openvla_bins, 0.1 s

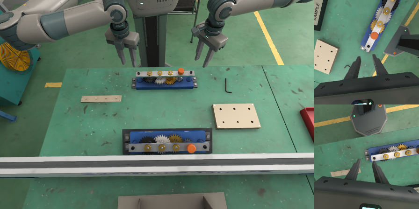R -136 -204 736, 1 44 90, 95 27 -14, 45. L 213 -210 732, 1 44 90, -59 -72 37, 45. Base. Camera 736, -1 -44 -90

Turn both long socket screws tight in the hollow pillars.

123 125 124 128 128 128 89 133 125 124 127 125 122 89 128 128 128
